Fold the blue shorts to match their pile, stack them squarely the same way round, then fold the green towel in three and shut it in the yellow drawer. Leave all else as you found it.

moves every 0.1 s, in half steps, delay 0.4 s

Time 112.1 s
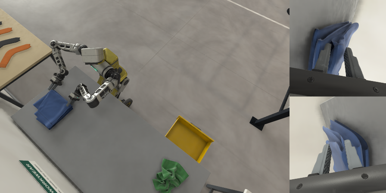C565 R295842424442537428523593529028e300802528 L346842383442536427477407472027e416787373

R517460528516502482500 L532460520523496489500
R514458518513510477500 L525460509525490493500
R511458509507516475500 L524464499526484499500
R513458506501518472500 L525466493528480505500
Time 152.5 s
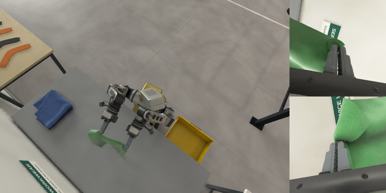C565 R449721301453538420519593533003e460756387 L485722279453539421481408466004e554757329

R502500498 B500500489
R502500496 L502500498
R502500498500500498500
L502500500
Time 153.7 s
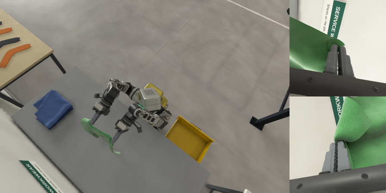C565 R439721311444538427523592531003e459756395 L471722285444539427477408469004e546757326

R500452500e513458493 L500450500e491458509
R500456500e504460496 L500456502e498458504
R500466500e487460507 L500468500e509462489
R500484498e479472510 L500484498e514474481
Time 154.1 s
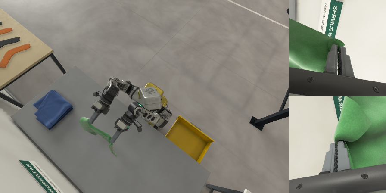C565 R439713311444539427523592531003e461749394 L471714285444539427477408469004e545750327

hold
hold
hold
hold
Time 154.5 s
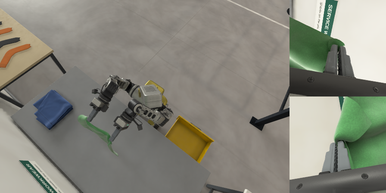C565 R439706311444538427523592531003e459741395 L471706285444539427477408469004e546742326

hold
hold
hold
hold
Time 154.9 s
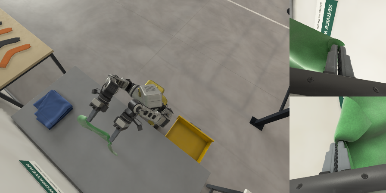C565 R439706311444539427523592531003e459741395 L471707285444539427477408469004e546742326

hold
hold
hold
hold
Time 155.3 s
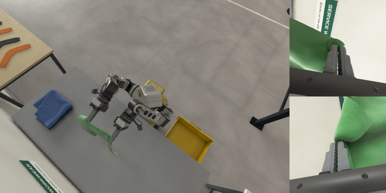C565 R439706311444538427523592531003e459741395 L471707285444539427477408469004e546742326

hold
hold
hold
hold
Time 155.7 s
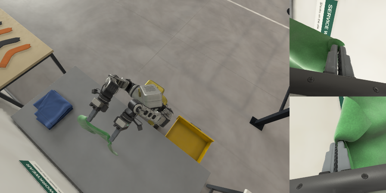C565 R439706311444538427523592531003e459741395 L471707285444539427477408469004e546742326

hold
hold
hold
hold
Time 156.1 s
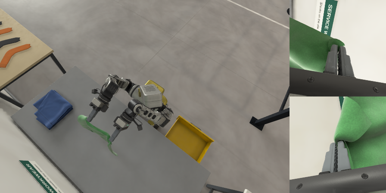C565 R439706311444538427523592531003e459741395 L471707285444539427477408469004e546742326

hold
hold
hold
hold
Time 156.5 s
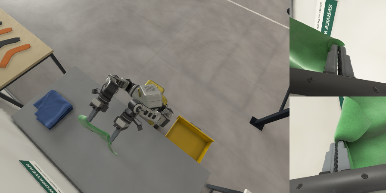C565 R439706311444538427523592531003e459741395 L471707285444539427477408469004e546742326

hold
hold
hold
hold
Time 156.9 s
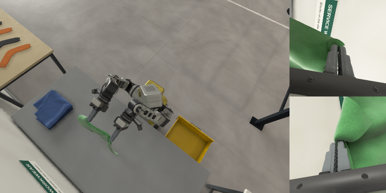C565 R439706311444538427523592531003e459741395 L471707285444539427477408469004e546742326

hold
hold
hold
hold
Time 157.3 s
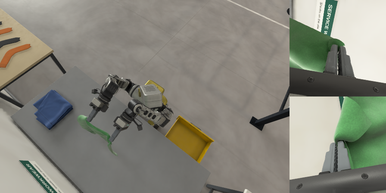C565 R439706311444538427523592531003e459741395 L471707285444539427477408469004e546742326

hold
hold
hold
hold
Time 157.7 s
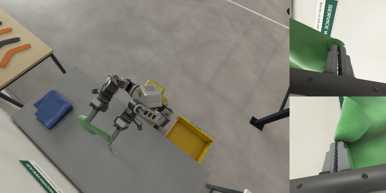C565 R439706311444538427523592531003e459741395 L471707285444539427477408469004e546742326

hold
hold
hold
hold
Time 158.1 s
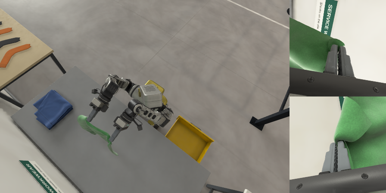C565 R439706311444538427523592531003e459741395 L471707285444539427477408469004e546742326

hold
hold
hold
hold
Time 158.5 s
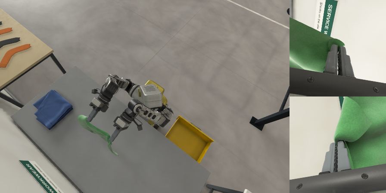C565 R439706311444538427523592531003e459741395 L471707285444539427477408469004e546742326

hold
hold
R493504491 L495504491
R486508480498500502500 L488508483498500502500
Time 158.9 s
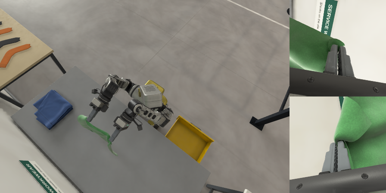C565 R439706311444538427523592531003e459741395 L471707285444539427477408469004e546742326

R479514469496500504500 L479512469496500502500
R476518465496502504500 L476516463496502504500
R473520459496502504500 L471520458494502503500
R471522454494500503500 L471522454493500505500
R471526454493500505500 L469524454493500505500
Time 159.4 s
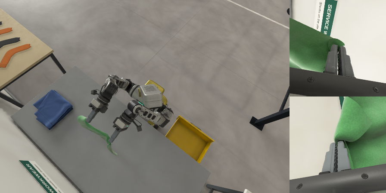C565 R436708307444537426522593529003e457743393 L469708282444537426478407470004e545744324

R471526456493500505500 L471524456493502505500
R473528457491500505500 L473528457491502505500
R473532457491502505500 L473532459491502507500
R474538461491502507500e472516499 L474536461491502507500
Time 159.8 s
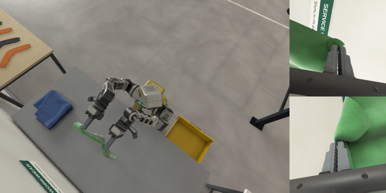C565 R430713298442532425519595526003e454746389 L462713272442532425481405474004e543748318

R478542467489500507500 L478540465491502507500e518520468
R484548478489500507500 L486546478491502507500e526520465
R493552489493502505500 L493552489491500505500e530524463
R504556502 L504554502498500502500e532520469
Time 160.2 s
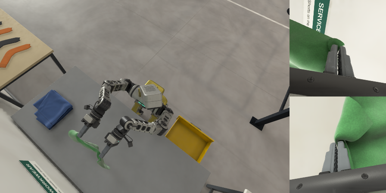C565 R425719289440526424516597521003e448750386 L457719264440526424484403480004e544753311

R510556515502500498500 L513556514504500498500e533514478
R517554524507500495500 L520554522505500494500
R521552527509500493500 L521552527507500495500
R525550531511500491500 L525550529511500491500
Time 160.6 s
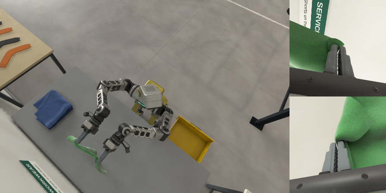C565 R422730285439519423512598515003e440754390 L454730260439519423488402486004e550758303

R524548533513500489500 L524550533514500487500
R528544535516500488500 L528546535516500488500
R530544538518500486500 L530544538518500486500
R532542540518500486500 L532540540518500486500
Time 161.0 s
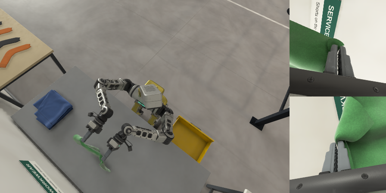C565 R427743291440526424516597520003e435755395 L459743266440526424484403480004e557760300

R531538542518500486500e500492516 L533538542518500486500e520492504
R533536542518500486500 L533536542518500486500
R535536544518502486500 L535536542518500486500
R533538542518500486500 L533538542518500486500
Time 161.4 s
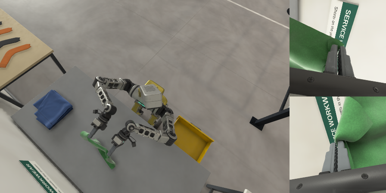C565 R432752298443539428524592530003e432755399 L465752273442539428476408470004e561760299

R533538542518500486500 L533538544518500486500
R533538542520500486500 L533538542520500484500
R533540542522500484500 L533538542522500482500
R533542542522500482500e499498506 L533540542522500482500
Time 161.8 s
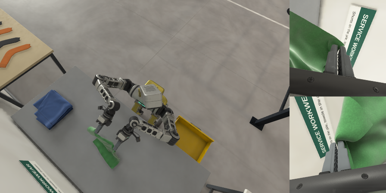C565 R441761309448555434534584543003e432754402 L473761283448555435466416457004e565760299

R531540544524500483500e500496504 L533542542522500482500
R533538544524500483500e498500502 L535540542522500480500
R535540542522500480500 L535540542524500481500
R535542542522500480500 L533540544524500481500e504500500
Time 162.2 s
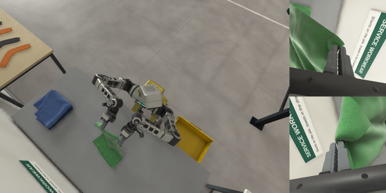C565 R448770318456570444543572554003e431754404 L481769293455570444456428446004e567760299

R533540544524500483500 L533540544522500482500
R533540544524500483500 L533540542522500482500
R533540542522500482500 L533542542522500482500
R532542540522500484500 L533542542522500482500
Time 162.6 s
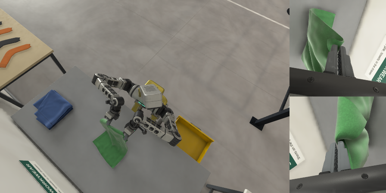C565 R455777327465582455551557564003e430755404 L487777301464582456448443436004e568760298

R532542540520500484500e494508499 L533542542520500482500
R532542540520500484500 L532542540520500484500
R531542542520500484500 L532542540520500484500
R532544540520500484500 L532542538520500484500e505510493
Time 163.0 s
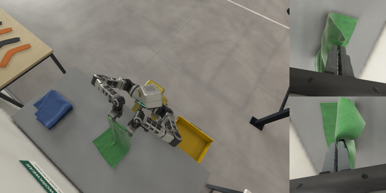C565 R463787337477593472558536573003e428757403 L496787312477593472441464427004e568762297

R532542538520500484500 L530542538520500484500e505510493
R528538535518500486500 L528540535518500486500
R525536531516500488500 L525536531516500488500
R519528524513500489500 L519528526513498489500
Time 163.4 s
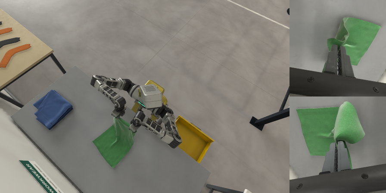C565 R470797346489598486561518577003e426760403 L503797320489598486438482423004e569765295

R514520518511500491500 L514520520511500493500
R507512511 L509510509504500496500
L504502502502500498500
L500500500
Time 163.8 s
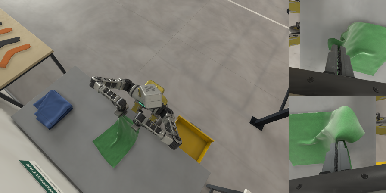C565 R476804353498600497562504578003e424763401 L508805327498600497438497422004e569768293

hold
hold
hold
hold
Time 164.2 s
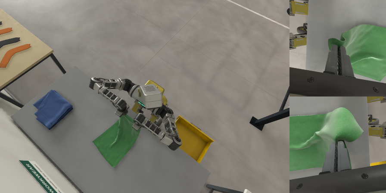C565 R477806354500600500562500578003e423764401 L509806329500600500438500422004e570769293

R500500498
hold
hold
hold
